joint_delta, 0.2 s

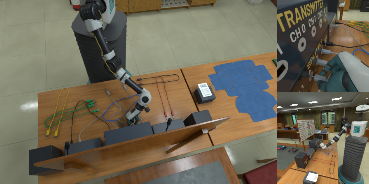R joints 28 23 43 -30 -82 158, 416 -616 56, 30 -53 -79, -87 -49 0, 0, tips 13 38 123, 16 60 125, 7 45 63, -10 43 56, -22 41 51. Torso joints 433. Base. Camera 441 -945 1231, -5 45 -89, 96 27 8

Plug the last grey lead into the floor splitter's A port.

R527504455490529505500t507533482i508465480m499500499r500499500l500500500 B500500500
